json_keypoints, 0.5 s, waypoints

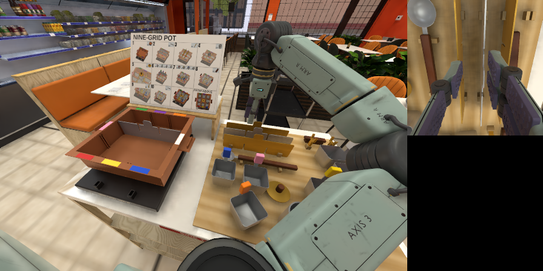R 711 22 1059, -1 0 -100, 99 12 -1, 30. Base. Camera 235 30 1342, 71 27 -65, 36 -93 0
{"arm": {"points": [711.6, 21.2, 1179.1, 686.1, 18.8, 1059.2, 735.7, 24.7, 1059.0]}, "base": [0.0, 0.0, 0.000]}

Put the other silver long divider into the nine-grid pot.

{"arm": {"points": [732.1, -20.8, 1166.1, 707.1, -24.0, 1046.1, 756.7, -18.2, 1046.0]}}
